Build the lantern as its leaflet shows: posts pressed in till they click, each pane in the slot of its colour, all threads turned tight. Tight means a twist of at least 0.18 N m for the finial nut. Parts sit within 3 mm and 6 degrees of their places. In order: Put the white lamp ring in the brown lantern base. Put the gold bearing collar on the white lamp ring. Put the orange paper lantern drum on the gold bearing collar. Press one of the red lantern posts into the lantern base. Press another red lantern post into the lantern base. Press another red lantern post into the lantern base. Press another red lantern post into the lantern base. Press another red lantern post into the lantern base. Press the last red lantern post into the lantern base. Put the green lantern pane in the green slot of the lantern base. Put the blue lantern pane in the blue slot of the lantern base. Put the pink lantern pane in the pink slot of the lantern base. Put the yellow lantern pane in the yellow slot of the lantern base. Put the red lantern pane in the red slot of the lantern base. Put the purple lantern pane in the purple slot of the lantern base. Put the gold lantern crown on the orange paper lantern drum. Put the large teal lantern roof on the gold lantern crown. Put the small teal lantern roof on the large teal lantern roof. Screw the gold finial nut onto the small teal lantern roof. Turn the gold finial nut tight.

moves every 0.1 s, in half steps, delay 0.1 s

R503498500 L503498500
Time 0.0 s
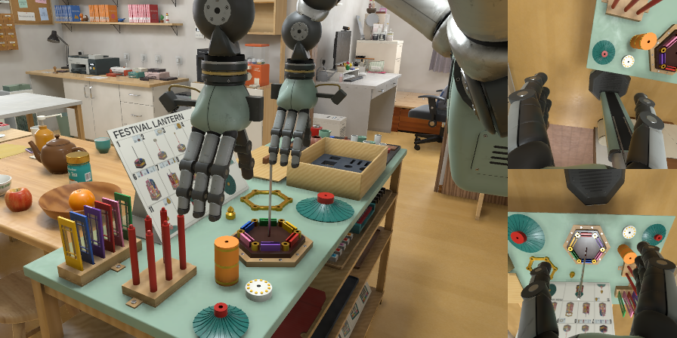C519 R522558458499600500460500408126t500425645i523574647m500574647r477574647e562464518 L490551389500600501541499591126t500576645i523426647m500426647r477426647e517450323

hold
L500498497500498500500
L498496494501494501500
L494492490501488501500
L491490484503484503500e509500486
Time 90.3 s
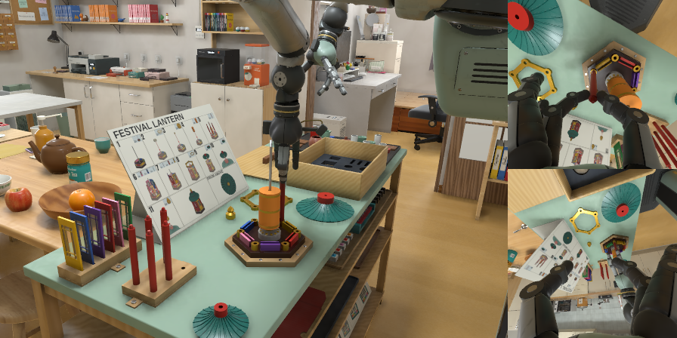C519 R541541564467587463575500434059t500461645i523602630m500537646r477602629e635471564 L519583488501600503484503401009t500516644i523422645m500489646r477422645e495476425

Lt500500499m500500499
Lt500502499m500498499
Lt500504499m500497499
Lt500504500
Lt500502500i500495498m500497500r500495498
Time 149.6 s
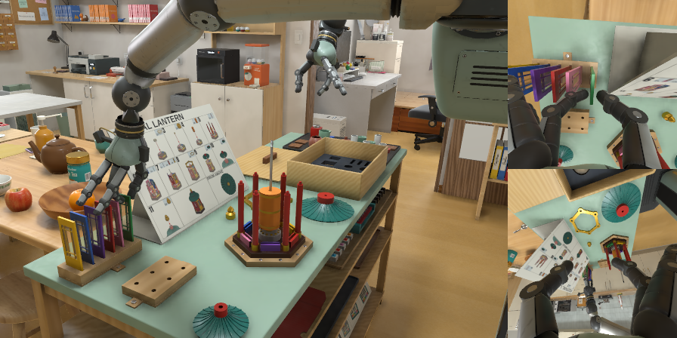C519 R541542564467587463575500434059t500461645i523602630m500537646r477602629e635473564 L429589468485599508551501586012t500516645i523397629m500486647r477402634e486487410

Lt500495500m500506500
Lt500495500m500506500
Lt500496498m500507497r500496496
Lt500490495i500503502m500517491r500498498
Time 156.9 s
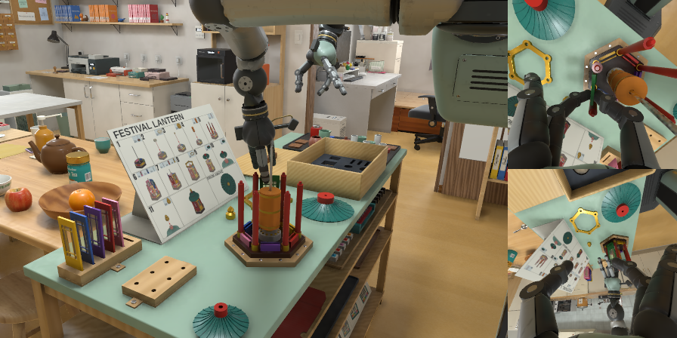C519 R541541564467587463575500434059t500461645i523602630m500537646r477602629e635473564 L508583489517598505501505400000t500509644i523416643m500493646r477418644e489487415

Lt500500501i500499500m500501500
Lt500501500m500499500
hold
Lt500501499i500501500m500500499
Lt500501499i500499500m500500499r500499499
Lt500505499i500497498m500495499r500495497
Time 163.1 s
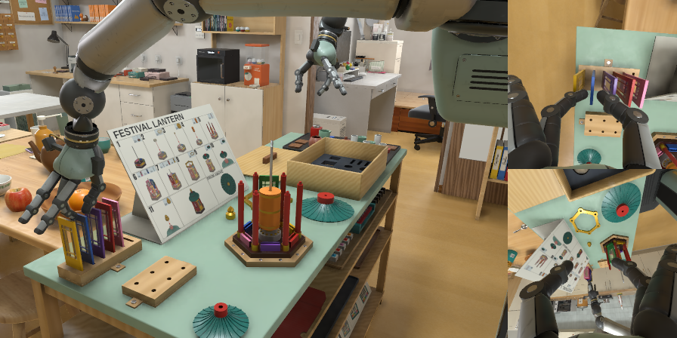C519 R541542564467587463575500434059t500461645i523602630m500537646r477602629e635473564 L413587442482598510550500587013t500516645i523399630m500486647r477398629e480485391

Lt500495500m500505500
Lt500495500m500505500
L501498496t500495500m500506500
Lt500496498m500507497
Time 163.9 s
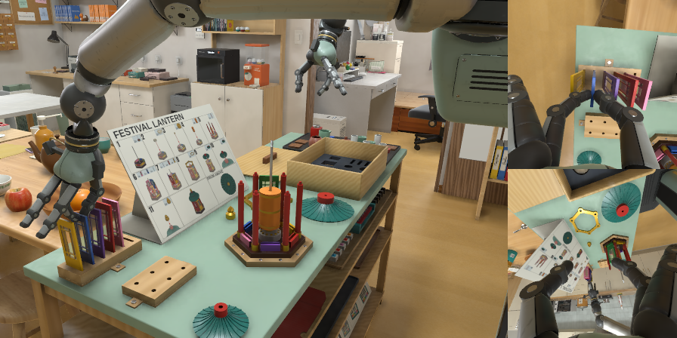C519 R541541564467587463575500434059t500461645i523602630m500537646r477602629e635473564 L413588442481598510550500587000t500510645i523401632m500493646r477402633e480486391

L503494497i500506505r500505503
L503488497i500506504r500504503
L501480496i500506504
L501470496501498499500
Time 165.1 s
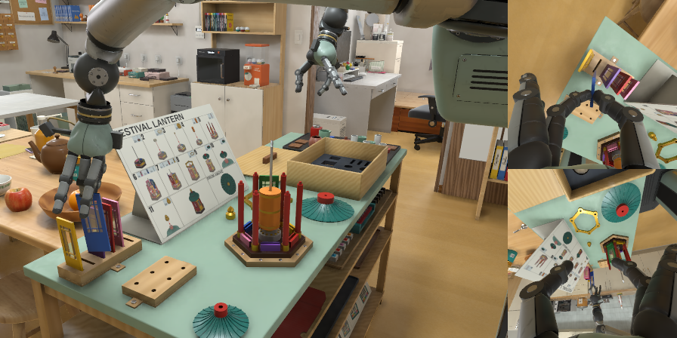C519 R541541564467587463575500434059t500461645i523602630m500537646r477602629e635473564 L420576440484599501503500600000t500509645i523413641m500493646r477417642e480479389

L555502521501400496500e510510544
L554500525500402497500e513496552
L554496531501402499500e514496554
Re492500503 L554498534500400500500e517498551
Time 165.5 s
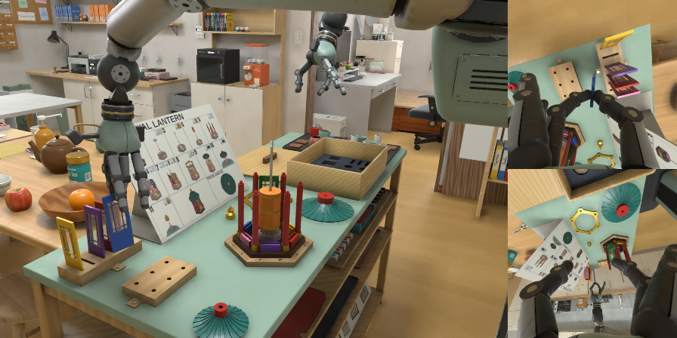C519 R541541564467587463575500434059t500461645i523602630m500537646r477602629e635473564 L433577445492599492429500570000t500509645i523413641m500493646r477421645e481481396

L552502532500402500500e519496549
L552500535500402500500e517496542
Re494494500 L552492538500402500500e514494537
L555498535500400500500e511500528
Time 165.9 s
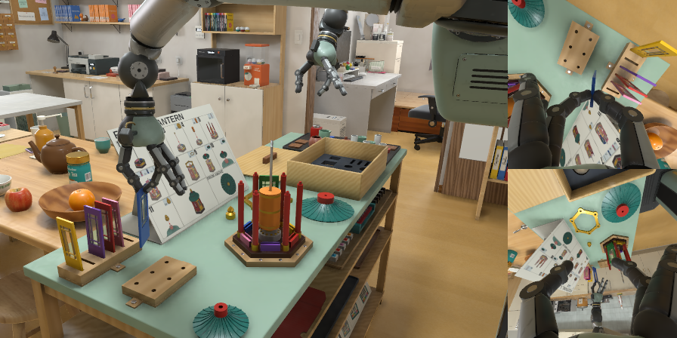C519 R541542564467587463575500434059t500461645i523602630m500537646r477602629e635474564 L444577454501599489400501503000t500509645i523413641m500493646r477421645e484479404

L554498537501400499500e506504520
L552500535501400499500e504506513
L551498537500400500500e501500507
L554498537500402500500e499506501
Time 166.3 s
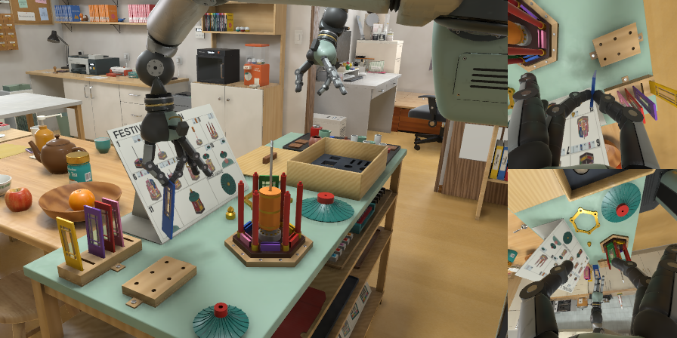C519 R541541564467587463575500434059t500461645i523602630m500537646r477602629e635472564 L456576463509599493425502434000t500509645i523413641m500493646r477421645e485479407

L554496539501402499500e497506497
L554498537503400497500e499514493
L552498535501400496500e493512490
L551496537503402494500e490518487
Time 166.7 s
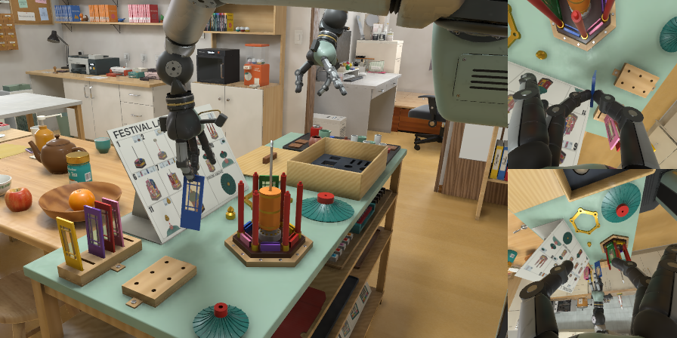C519 R541542564467587463575500434059t500461645i523602630m500537646r477602629e635473564 L467576472512599501489503401000t500509645i523413641m500493646r477421645e484480406

L550498538506404494500e489530483
L551498537508404494500e489536480
Re493498501 L550496530507414496500
L547498521506428497500
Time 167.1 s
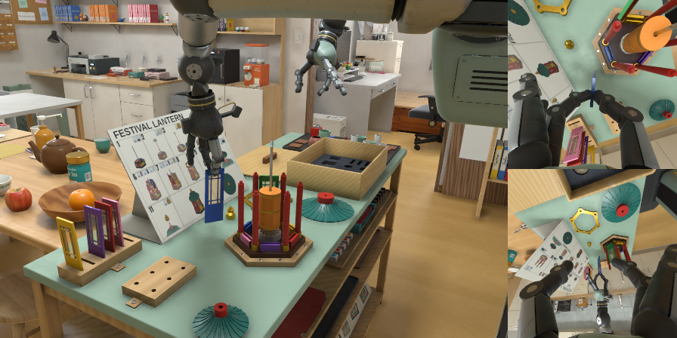C519 R541542564467587463575500434059t500461645i523602630m500537646r477602629e635472564 L476576480512599512551504414000t500509645i523413641m500493646r477421645e483485401

L542506508504450499500
L534502500504468499500
L524504493503484500500
L514502494
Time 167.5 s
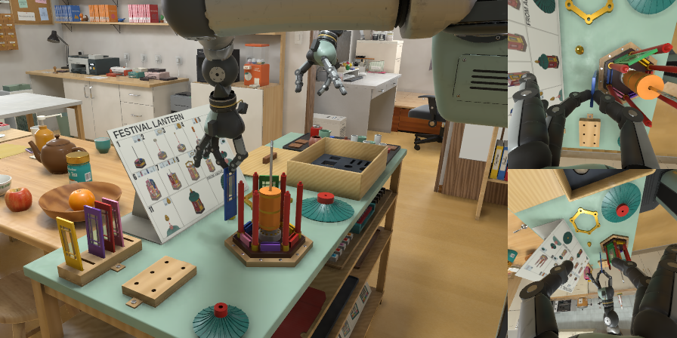C519 R541541564467587463575500434059t500461645i523602630m500537646r477602629e635473564 L486576485506598520586505449000t500509644i523413641m500493646r477421645e482491398

L506500494501500499500
Le500496503
hold
L501498499500500500500
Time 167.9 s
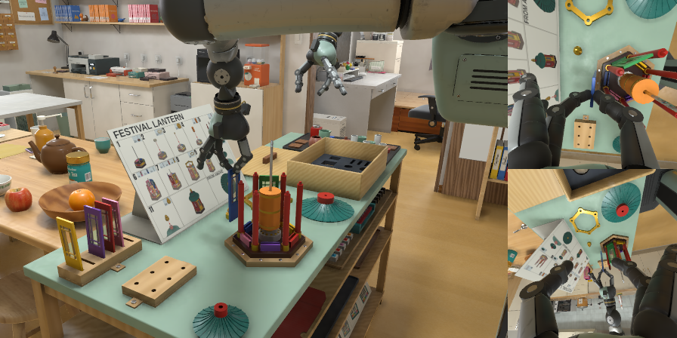C519 R541541564467587463575500434059t500461645i523602630m500537646r477602629e635473564 L488577484506598521587505451000t500509644i523413641m500493646r477421645e482491397

L504498496
L513498490
L521498484501498501500
L534498477
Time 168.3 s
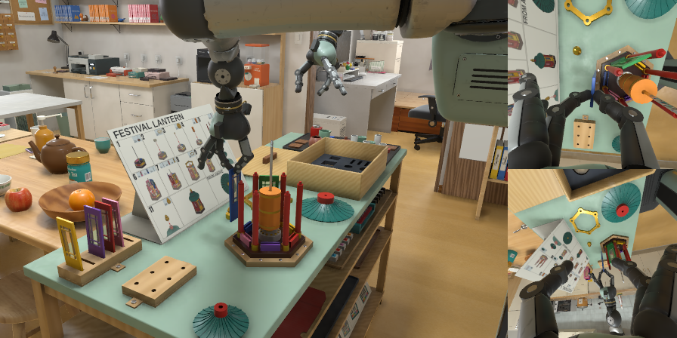C519 R541542564467587463575500434059t500461645i523602630m500537646r477602629e635473564 L489577484506598521587505451000t500509644i523413641m500493646r477421645e482491397

L540498474500498503500
L532502479
L521504487
hold
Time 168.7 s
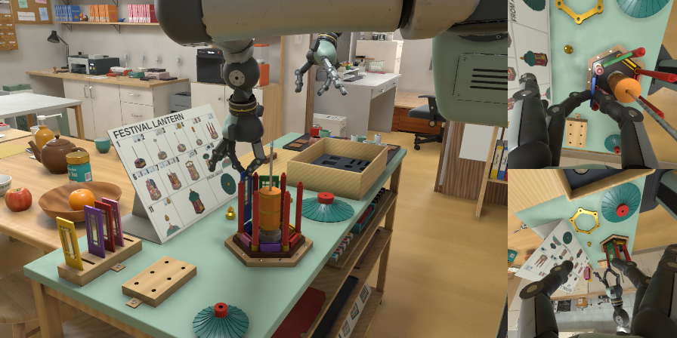C519 R541541564467587463575500434059t500461645i523602630m500537646r477602629e635473564 L496577480504598521588507452000t500509644i523413641m500493646r477421645e481492394

L503500497
hold
hold
L501502496
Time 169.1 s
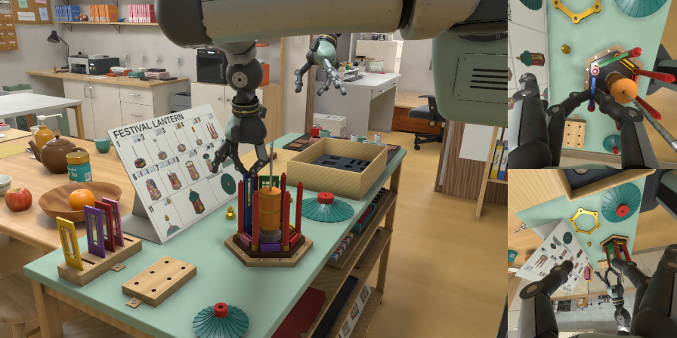C519 R541542564467587463575500434059t500461645i523602630m500537646r477602629e635473564 L497578480504598521588506452000t500509644i523413641m500493646r477421645e481493394

L499504496
L499508496501500501500
L500512497
hold
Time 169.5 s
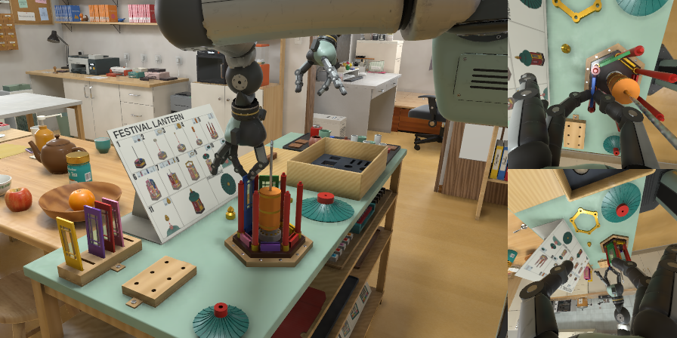C519 R541541564467587463575500434059t500461645i523602630m500537646r477602629e635473564 L497579479504598521588507452000t500509644i523413641m500493646r477421645e481494394

L501502499
hold
hold
L499508499
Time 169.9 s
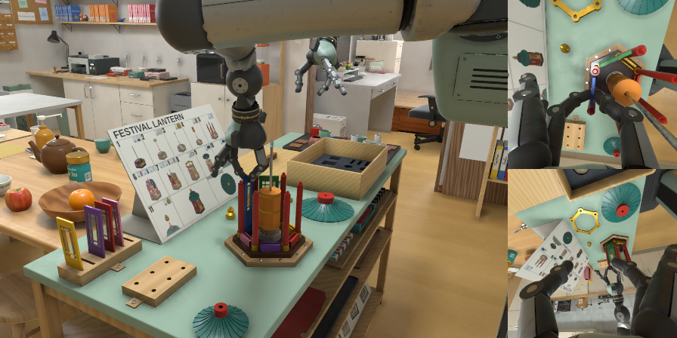C519 R541541564467587463575500434059t500461645i523602630m500537646r477602629e635473564 L497581479504598521588507452000t500509644i523413641m500493646r477421645e481494394

L496516499
L496514499
Le500496503
hold
